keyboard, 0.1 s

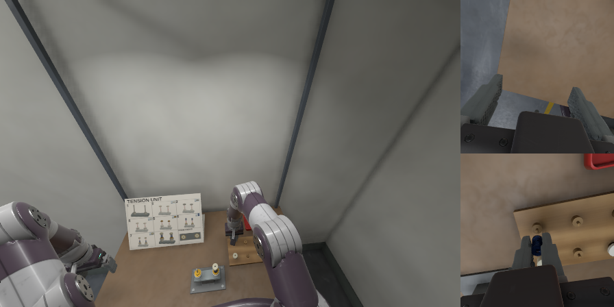R 21 880 449, 0 100 -1, 100 0 10, 15. L -515 722 240, 0 100 0, 97 0 23, 94. Base. Camera 959, 0 56 83, 100 0 0

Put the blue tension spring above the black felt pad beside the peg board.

R> x6
